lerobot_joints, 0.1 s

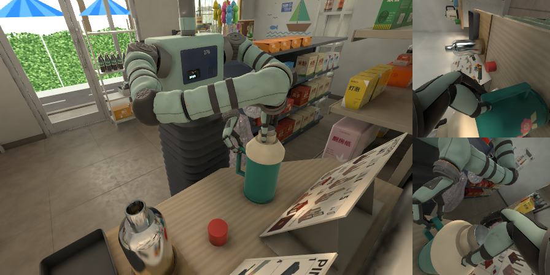R joints 68 37 -49 81 -106 100 91, 465 -53 260, 0 0 -100, -36 93 0, 70, tips 12 -2 105, 18 81 105, 3 81 105. L joints 67 23 -87 118 34 -89 53, 377 -74 159, 69 15 -71, -22 98 0, 12, tips 12 -25 104, 18 -50 106, 3 -51 105. Torso joints 393. Base. Camera 746 -506 559, -68 52 -53, 63 78 -4
{"right_j1.pos": 68.5, "right_j2.pos": 36.7, "right_j3.pos": -49.4, "right_j4.pos": 80.6, "right_j5.pos": -106.5, "right_j6.pos": 100.5, "right_j7.pos": 90.8, "right_grip.pos": 87, "right_thumb_x.pos": 12.2, "right_thumb_y.pos": -2.2, "right_thumb_z.pos": 104.7, "right_index_x.pos": 17.6, "right_index_y.pos": 80.8, "right_index_z.pos": 105.3, "right_middle_x.pos": 3.1, "right_middle_y.pos": 80.7, "right_middle_z.pos": 105.1, "left_j1.pos": 67.5, "left_j2.pos": 23.0, "left_j3.pos": -87.3, "left_j4.pos": 117.9, "left_j5.pos": 33.6, "left_j6.pos": -89.0, "left_j7.pos": 53.4, "left_grip.pos": 15, "left_thumb_x.pos": 12.4, "left_thumb_y.pos": -25.5, "left_thumb_z.pos": 104.4, "left_index_x.pos": 18.1, "left_index_y.pos": -50.1, "left_index_z.pos": 105.5, "left_middle_x.pos": 3.0, "left_middle_y.pos": -50.6, "left_middle_z.pos": 104.9, "t1.pos": 392.5, "forward.pos": 0.0, "left.pos": 0.0, "turn_left.pos": 0.0}

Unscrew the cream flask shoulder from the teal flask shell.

{"right_j1.pos": 68.1, "right_j2.pos": 36.6, "right_j3.pos": -49.5, "right_j4.pos": 80.6, "right_j5.pos": -106.5, "right_j6.pos": 100.2, "right_j7.pos": 90.6, "right_grip.pos": 76, "right_thumb_x.pos": 12.2, "right_thumb_y.pos": 1.8, "right_thumb_z.pos": 104.6, "right_index_x.pos": 17.6, "right_index_y.pos": 75.8, "right_index_z.pos": 105.3, "right_middle_x.pos": 3.1, "right_middle_y.pos": 75.7, "right_middle_z.pos": 105.1, "left_j1.pos": 67.5, "left_j2.pos": 23.0, "left_j3.pos": -87.3, "left_j4.pos": 117.8, "left_j5.pos": 33.6, "left_j6.pos": -88.9, "left_j7.pos": 53.4, "left_grip.pos": 0, "left_thumb_x.pos": 18.6, "left_thumb_y.pos": -64.1, "left_thumb_z.pos": 82.4, "left_index_x.pos": 15.7, "left_index_y.pos": -21.2, "left_index_z.pos": 89.5, "left_middle_x.pos": 4.2, "left_middle_y.pos": -37.0, "left_middle_z.pos": 97.9, "t1.pos": 392.5, "forward.pos": 0.0, "left.pos": 0.0, "turn_left.pos": 0.0}
